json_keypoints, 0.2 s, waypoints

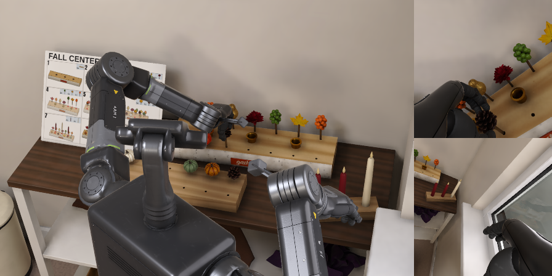R 187 -262 460, 0 0 -100, 100 0 0, 96, tips 15 -12 123, 21 106 124, 4 106 125, -13 107 122, -28 104 102. L 569 395 121, 20 13 -97, -83 -50 -24, 31, tips 15 -22 124, 24 -68 125, 6 -68 125, -10 -43 56, -22 -42 51. Base. Camera -560 -802 1446, 51 58 -63, 72 -69 -6
{"right": {"points": [187.2, -262.1, 579.7, 129.2, -261.8, 459.6, 245.2, -261.8, 459.7], "thumb": [15.0, -12.1, 123.1], "index": [21.1, 105.7, 124.2], "middle": [3.9, 106.3, 125.3], "ring": [-12.5, 106.7, 121.6], "little": [-28.2, 104.4, 102.2]}, "left": {"points": [545.0, 379.8, 237.1, 548.2, 382.8, 114.5, 590.5, 408.0, 126.7], "thumb": [15.1, -22.3, 123.8], "index": [23.9, -68.3, 125.3], "middle": [6.3, -67.8, 125.0], "ring": [-10.4, -42.6, 55.9], "little": [-21.9, -41.9, 50.6]}, "base": [0.0, 0.0, 0.000]}

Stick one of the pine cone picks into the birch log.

{"right": {"points": [187.4, -262.1, 579.6, 129.4, -261.9, 459.6, 245.4, -261.9, 459.6], "thumb": [14.9, -12.0, 123.1], "index": [21.1, 105.6, 124.3], "ring": [-12.6, 106.7, 121.6]}, "left": {"points": [545.0, 379.2, 231.8, 554.8, 386.0, 111.1, 584.2, 403.5, 119.7], "thumb": [16.0, -30.9, 122.0], "index": [23.1, -63.0, 124.2], "middle": [6.3, -64.7, 124.0], "ring": [-10.6, -42.8, 55.7], "little": [-21.5, -41.9, 50.6]}, "base": [0.0, 0.2, 0.000]}
